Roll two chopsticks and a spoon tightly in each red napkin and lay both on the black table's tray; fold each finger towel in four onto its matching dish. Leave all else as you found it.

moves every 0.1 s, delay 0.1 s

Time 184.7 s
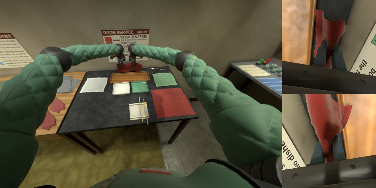C546 R486635485497595530510530405016e570562371 L454636483497595531491469595012e406551352 E493546

R502517481493500499500 L503517480493500499500
R503518479490500499500 L503518479490500499500
R502517478489500499500 L502518479488500499500
R502514480488500499500 L503515480488500498500
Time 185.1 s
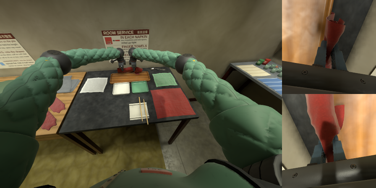C546 R486644479498598522511522403016e571567371 L455644477497597523491476597012e404555352 E493546

R502511483488500499500 L503511482489500498500
R501507487491500499500 L502508486491500499500
R501504490494500499500 L501504490493500500500
R501501493496500499500 L501501494496500500500
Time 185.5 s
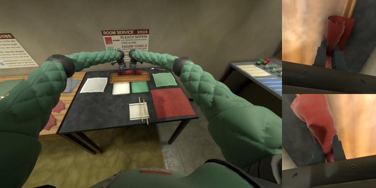C546 R487650472499600507511507401016e568571371 L456650470499600508490492599012e406560352 E493546

hold
hold
hold
hold
hold
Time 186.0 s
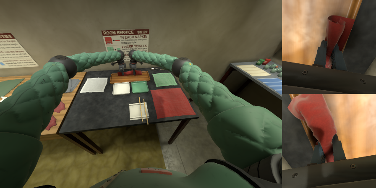C546 R487651471500600503511503401016e567572371 L456651469499600504490496599012e408561352 E493546

hold
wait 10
R501498497499501500500 L501498496499500500500
R501498495498501500500 L501498494497500499500
R501498493497500500500 L501499493496500499500
